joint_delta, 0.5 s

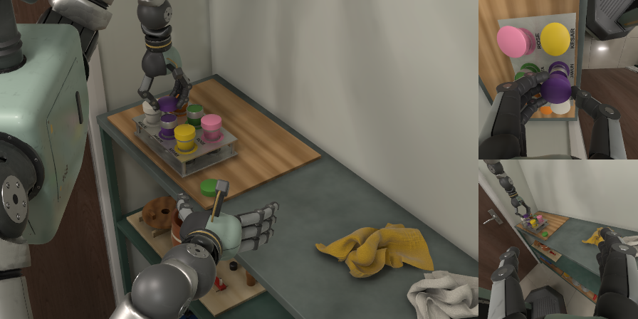R joints 14 40 0 140 -72 10 166, 386 -44 318, 15 94 -30, 97 -19 -13, 126, tips 0 -75 145, 23 74 147, 0 74 147, -23 74 147. L joints 150 29 111 131 21 10 144, 195 562 154, 3 2 -100, -86 -51 -4, 42, tips 0 27 144, 23 -23 145, 0 -33 147, -23 -23 146. Torso joints 807. Base. Camera 481 -1030 1122, -6 81 -58, 100 6 -2

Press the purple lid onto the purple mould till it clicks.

L489523513499493469496485t500473490i500511497m500524494r500512497 B500500500
